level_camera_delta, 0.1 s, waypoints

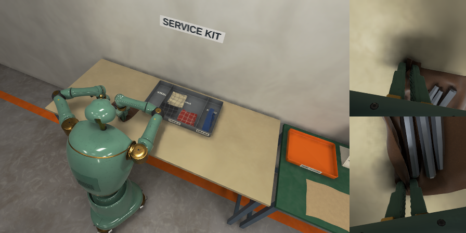R -319 1270 965, -2 100 -4, 63 4 77, 9. L -482 1272 1056, 0 100 2, 51 -1 86, 9. Base. Camera 1287, 5 78 62, 100 -7 0

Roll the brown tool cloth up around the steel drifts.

R498500499500500500497 L497505496499501500497 B500501500
